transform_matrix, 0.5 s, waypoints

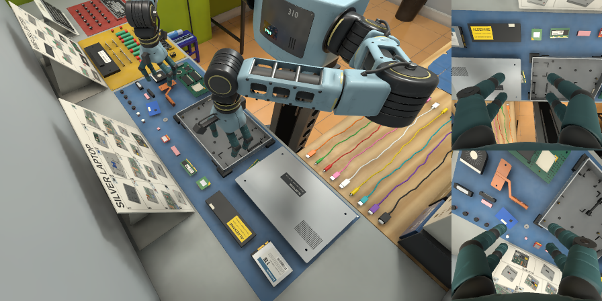R 465 -221 176, -1 0 -100, -53 85 1, 63, tips 19 -39 131, 19 41 131, -19 41 131, -19 -41 131. L 468 170 224, -4 1 -100, -1 -100 0, 65, tips 19 39 131, 19 -42 131, -19 -42 131, -19 42 131. Base. Camera 703 467 750, -33 -44 -84, -78 62 -2
right matrix: -0.847 -0.531 -0.008 0.465 -0.531 0.847 0.002 -0.221 0.006 0.006 -1.000 0.176; gripper: 0.063; thumb: 0.019 -0.039 0.131; index: 0.019 0.041 0.131; middle: -0.019 0.041 0.131; ring: -0.019 -0.041 0.131
left matrix: 0.999 -0.014 -0.037 0.468 -0.014 -1.000 0.005 0.170 -0.037 -0.005 -0.999 0.224; gripper: 0.065; thumb: 0.019 0.039 0.131; index: 0.019 -0.042 0.131; middle: -0.019 -0.042 0.131; ring: -0.019 0.042 0.131
base: 0.000 0.000 0.000

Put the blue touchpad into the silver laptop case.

right matrix: -0.365 -0.931 -0.003 0.510 -0.931 0.365 0.001 -0.267 0.000 0.003 -1.000 0.077; gripper: 0.038; thumb: 0.019 -0.026 0.131; index: 0.019 0.026 0.131; middle: -0.019 0.026 0.131; ring: -0.019 -0.026 0.131
left matrix: 0.997 -0.042 -0.063 0.507 -0.042 -0.999 0.000 0.149 -0.063 0.003 -0.998 0.133; gripper: 0.027; thumb: 0.019 0.023 0.131; index: 0.019 -0.020 0.132; middle: -0.019 -0.020 0.132; ring: -0.019 0.020 0.132
